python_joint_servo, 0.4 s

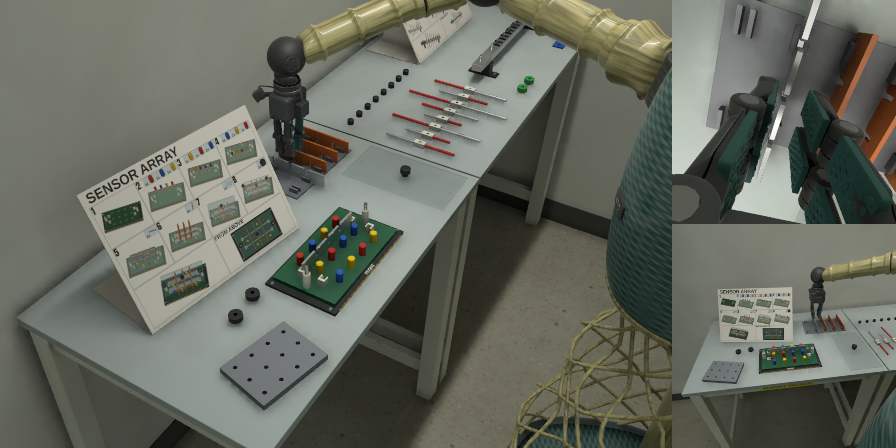R joints 98 47 67 80 99 74 -127, 866 -381 91, 0 1 -100, -40 -92 -1, 21. Torso joints 710. Camera 549 1049 1058, 11 -76 -64, -99 -15 1
arm.servo_j([1.716, 0.825, 1.162, 1.389, 1.731, 1.290, -2.209])
arm.gripper.move(0.021)
torso.move(0.710)

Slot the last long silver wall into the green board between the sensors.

arm.servo_j([1.679, 0.816, 1.150, 1.375, 1.720, 1.247, -2.210])
